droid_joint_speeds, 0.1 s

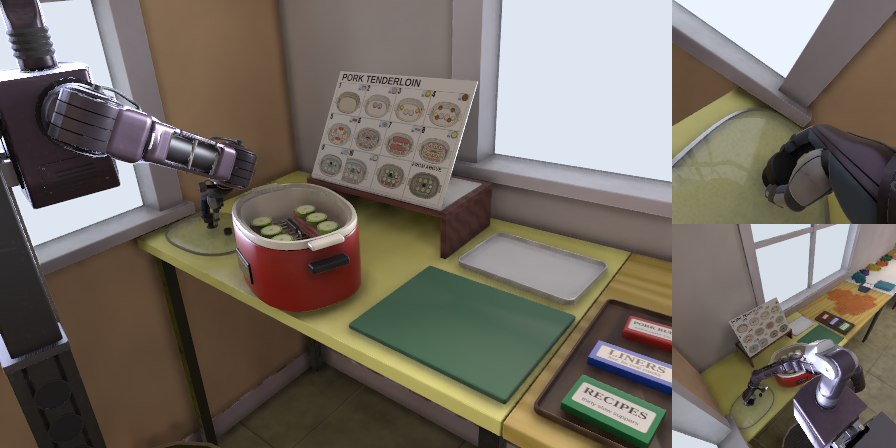R joints 59 -6 -94 62 88 -45 -31, 390 225 40, -13 0 -99, -5 100 0, 25, tips 13 19 104, 20 60 105, 5 54 105, -8 34 48, -18 34 43. Torso joints 800. Base. Camera -105 -1066 628, 52 74 -43, 79 -61 -8

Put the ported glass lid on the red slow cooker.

[0.10, 0.23, -0.01, 0.38, -0.06, -0.03, 0.20, 0.88, 0.000, 0.000, 0.000, 0.000, 0.000, 0.000, 0.000, 0.000, 0.000, -0.009, 0.009, -0.008, -0.002, 0.009, 0.002, 0.001, 0.000, 0.000, 0.00]
